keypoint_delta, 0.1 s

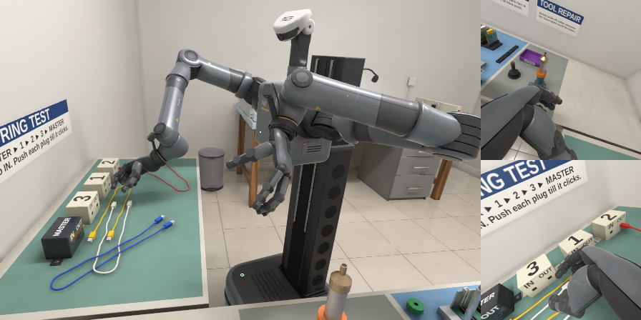R -362 429 812, -35 58 -73, -81 21 55, 17, tips 17 23 123, 26 70 125, 6 44 75, -13 40 66. L 23 256 523, -76 62 -18, -51 -40 76, 96, tips 17 13 122, 29 -106 123, 6 -107 125, -18 -107 121. Base. Camera 506, 2 36 93, 100 -5 0

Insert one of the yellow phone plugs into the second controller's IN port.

R492502463535509499522510493t500500500i500500500m500500500r500500500 L500500500 B500500500
